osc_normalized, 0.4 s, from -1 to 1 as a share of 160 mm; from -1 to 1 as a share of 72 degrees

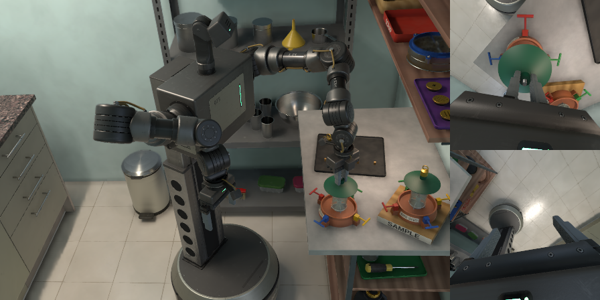R 376 -402 318, 0 0 -100, 0 -100 0, 110. L 563 56 172, 1 0 -100, 40 92 0, 20. Base. Camera 1011 -1126 1321, -49 61 -62, 81 57 -9

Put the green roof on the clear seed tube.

[0.000, 0.000, 0.000, 0.000, 0.000, 0.000, -1.00, 0.000, 0.000, 0.000, 0.000, 0.000, 0.000, 0.34, 0.000, 0.000, 0.000]
